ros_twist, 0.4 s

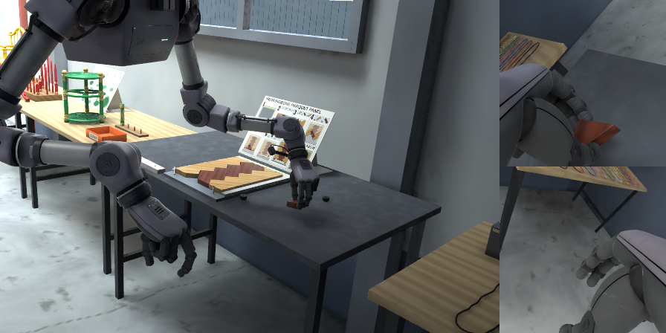R 292 -330 145, 0 0 -100, 100 0 0, 56, tips 15 11 124, 24 82 125, 5 82 125, -11 40 66, -27 38 59. L 437 309 65, 3 -5 -100, -60 80 -5, 23, tips 15 -28 124, 22 -66 125, 5 -65 125, -12 -43 56, -28 -40 51. Base. Camera 649 -1063 613, -26 92 -30, 95 29 7

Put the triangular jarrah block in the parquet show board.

right_twist: {linear: {x: 0.000, y: 0.000, z: 0.000}, angular: {x: 0.00, y: 0.00, z: 0.00}}
right_gripper: {position: 0.056}
right_thumb: {thumb_x: 0.000, thumb_y: 0.000, thumb_z: 0.000}
right_index: {index_x: 0.000, index_y: 0.000, index_z: 0.000}
right_middle: {middle_x: 0.000, middle_y: 0.000, middle_z: 0.000}
right_ring: {ring_x: 0.000, ring_y: 0.000, ring_z: 0.000}
right_little: {little_x: 0.000, little_y: 0.000, little_z: 0.000}
left_twist: {linear: {x: 0.020, y: -0.009, z: 0.015}, angular: {x: 0.02, y: -0.01, z: 1.90}}
left_gripper: {position: 0.008}
left_thumb: {thumb_x: 0.000, thumb_y: 0.000, thumb_z: 0.000}
left_index: {index_x: 0.000, index_y: 0.000, index_z: 0.000}
left_middle: {middle_x: 0.000, middle_y: 0.000, middle_z: 0.000}
left_ring: {ring_x: 0.000, ring_y: 0.000, ring_z: 0.000}
left_little: {little_x: 0.000, little_y: 0.000, little_z: 0.000}
cmd_vel: {linear: {x: 0.000, y: 0.000}, angular: {z: 0.000}}
